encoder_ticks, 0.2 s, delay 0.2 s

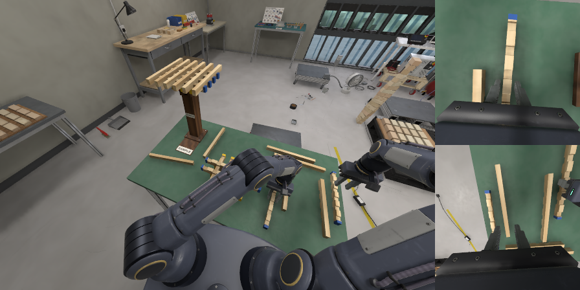R joints 22 22 -9 92 -17 56 -10, 421 -454 192, 0 0 -100, 21 98 0, 30. L joints -51 86 -13 54 10 70 29, 377 -211 27, -30 8 -95, 26 97 0, 30. Torso joints 540. Base. Camera 49 12 771, 64 13 -76, 20 -98 0
2299,2299,1944,3100,1856,2690,1933,30,1470,3031,1901,2667,2163,2845,2375,30,540,0,0,2048

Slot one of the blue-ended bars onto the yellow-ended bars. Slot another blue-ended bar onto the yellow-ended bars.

2299,2299,1944,3100,1856,2690,1933,30,1472,3038,1902,2663,2163,2841,2375,0,540,0,0,2048
